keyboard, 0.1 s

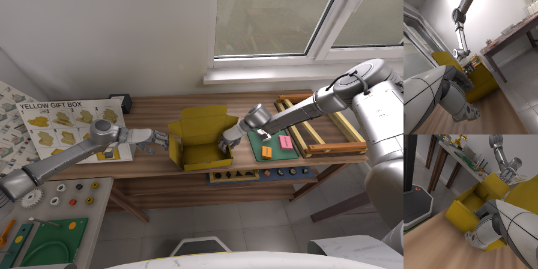R 132 678 447, -6 100 0, -96 -6 -28, 3, tips 18 44 132, 25 64 135, 7 62 134, -11 61 130. L -191 605 400, 40 91 7, -90 41 -16, 49, tips 13 -18 134, 25 -83 135, 7 -84 135, -11 -84 131. Base. Camera 701, 0 78 63, 100 0 0

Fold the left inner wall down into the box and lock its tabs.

R> x3 L> d17 r2 w3
